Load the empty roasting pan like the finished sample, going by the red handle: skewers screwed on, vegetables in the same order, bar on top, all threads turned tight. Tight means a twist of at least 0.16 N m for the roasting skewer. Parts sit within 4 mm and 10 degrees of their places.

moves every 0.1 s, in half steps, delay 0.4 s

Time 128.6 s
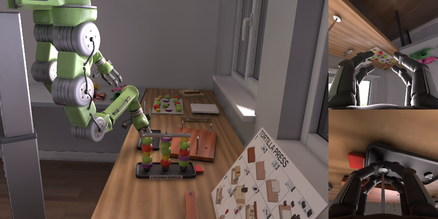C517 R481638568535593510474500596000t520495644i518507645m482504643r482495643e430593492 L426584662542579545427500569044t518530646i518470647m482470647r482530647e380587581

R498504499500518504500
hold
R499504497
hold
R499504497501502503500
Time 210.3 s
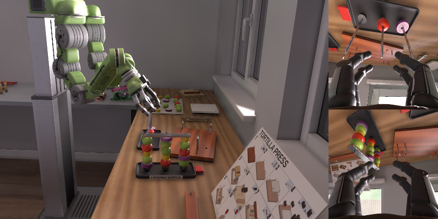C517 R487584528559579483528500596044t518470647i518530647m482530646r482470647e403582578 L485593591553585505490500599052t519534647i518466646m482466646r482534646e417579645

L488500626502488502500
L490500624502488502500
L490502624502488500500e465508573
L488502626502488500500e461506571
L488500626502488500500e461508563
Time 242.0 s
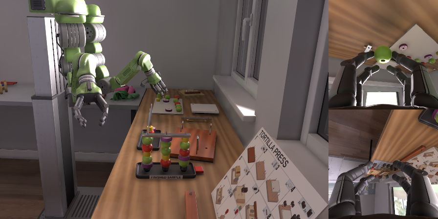C517 R436584484524572435593500536044t518470647i518530647m482530646r482470647e394586579 L495600661549585520463499593036t519525647i518473647m482484644r482516645e410594678

L478470378498544500500
L478470378498544500500
L480470384500542500500
L480472394500540500500
L483478416498532500500
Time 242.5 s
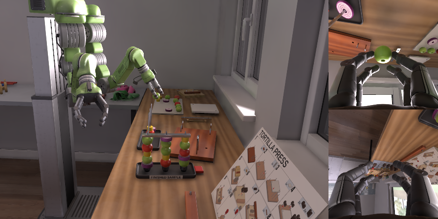C517 R436584484524572435593500536044t518470647i518530647m482530646r482470647e394586579 L491593631553585501498499600036t519525647i518473647m482484644r482516645e414590668

L487484442498522500500
L494490472498512500500
hold
L498498502
hold
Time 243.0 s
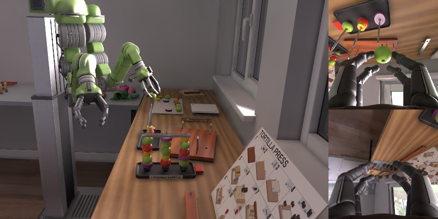C517 R436584484524572435593500536044t518470647i518530647m482530646r482470647e394586579 L486587604551585485530499595036t519525647i518473647m482484644r482516645e417586657

L498500502
L496512502
L496524504498500500500
L496530504
L496530504
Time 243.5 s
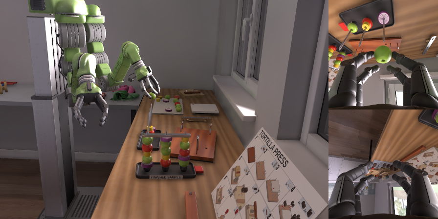C517 R436584484525572435593500536044t518470647i518530647m482530646r482470647e394586579 L486587604550585484531500595036t519525647i518473647m482484644r482516645e418585657

L496542502
L498556502
L498574502
L498588502
L498594502
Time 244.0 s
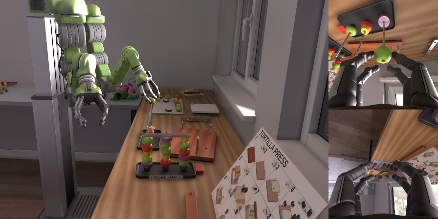C517 R436584484525572435593500536044t518470647i518530647m482530646r482470647e394586579 L486595604550585484530500595036t519525647i518473647m482484644r482516645e415589661

L496592502
L496576502
L498556502
L498530502
hold
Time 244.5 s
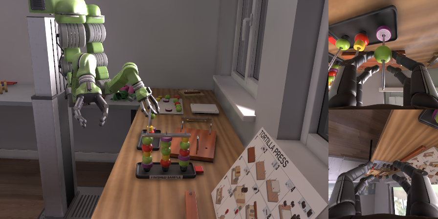C517 R436584484525572435593500536044t518470647i518530647m482530646r482470647e394586579 L486619604550585484530500595036t519525647i518473647m482484644r482516645e408595668

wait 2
L498500500t500497499i500506499
Lt500501500i500501500
Li500499500m500499500r500501500
Lt500501500i500498500m500498500r500502500
Lt500501500i500497500m500497500r500503500
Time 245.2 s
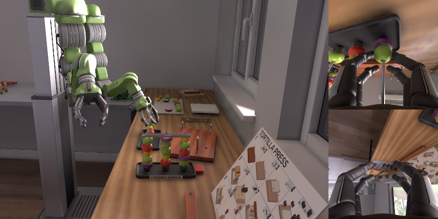C517 R436584484525572435593500536044t518470647i518530647m482530646r482470647e394586579 L486627604550585483530501595036t519525647i518473647m482484644r482516645e406596670

L494496504t500502500i500497500m500496500r500504500
L476488510t500508499i500492499m500487501r500513501
L456476517t500507500i500494500m500486502r500514502
L438462529t500504500i500497500
L431458545502498500500m500494501r500506501
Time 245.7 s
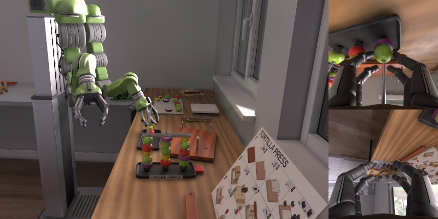C517 R436584484524572435593500536044t518470647i518530647m482530646r482470647e394586579 L486627604550585483530501595042t519528647i518470647m482481644r482519645e406596670

L453466569502492500500r500503500
L485480588500486500500m500498500
R500498502 L516492606500484502500
L534498617500482502500
L540500623502480500500
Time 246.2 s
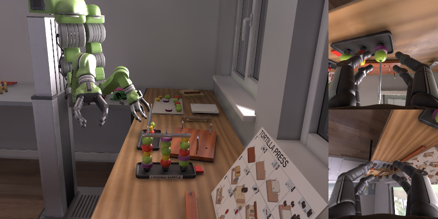C517 R436584484525572435593500536044t518470647i518530647m482530646r482470647e394586579 L472618614551585485528500596054t519535647i518465647m482467646r482533646e398598679

L540500623502478498500
L538500623502478500500
L538500623502480500500
L540500623502480500500
L540500623502478498500
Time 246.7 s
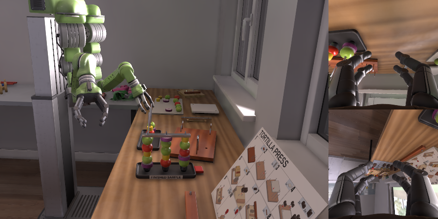C517 R436584484525572435593500536044t518470647i518530647m482530646r482470647e394586579 L480617644552585493512501599053t519535647i518465647m482466646r482534646e390598688

L540500625502478498500
L538500625502480500500
L540500623502480500500
L542502621502480500500
L550510609502482500500
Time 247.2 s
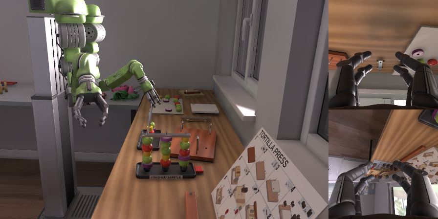C517 R436584484525572435593500536044t518470647i518530647m482530646r482470647e394586579 L490617677553585502494501600053t519535647i518465647m482466646r482534646e390598688

L558520591502486498500
L555524561502490498500
L543522533
L522512514502498500500
L506502504
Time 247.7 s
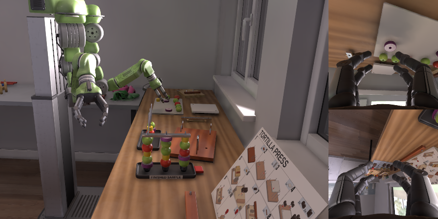C517 R436584485525572435593500536044t518470647i518530647m482530646r482470647e394586579 L505620709551585511478501598053t519535647i518465647m482466646r482534646e402598689

hold
L498500500
L498502500t500502500i500498500m500497500r500503500
L504514502
L510528502t500502500
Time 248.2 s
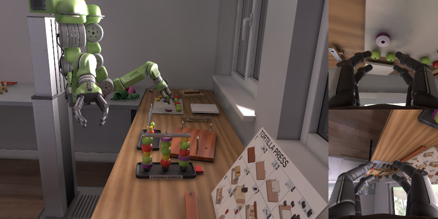C517 R436584485525572435593500536044t518470647i518530647m482530646r482470647e394586579 L509623711551585512476500597053t519535647i518465647m482466646r482534646e407597690

L512542502
L508548502
L504542502500500498500
L500530502
L496518500
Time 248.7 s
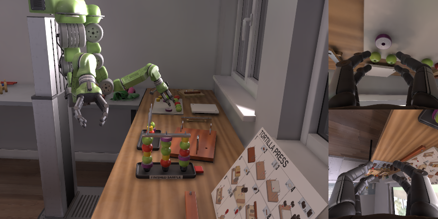C517 R436584485524572435593500536044t518470647i518530647m482530646r482470647e394586579 L511629711551585512476500597057t519537647i518464647m482463646r482537646e407597690

hold
hold
hold
hold
L500498502t500497500i500503500m500503500r500497500
